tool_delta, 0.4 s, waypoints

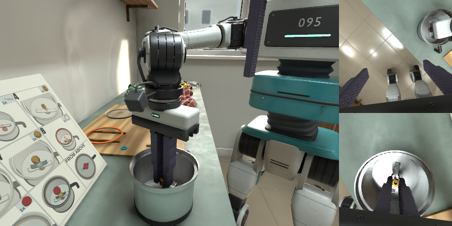R -9 268 334, 0 100 0, -82 0 58, 14. L 185 33 265, 0 100 0, -75 0 66, 128. Base. Camera 334, 0 33 94, 100 -1 0

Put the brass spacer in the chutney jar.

R500499509500500500496 B500500500
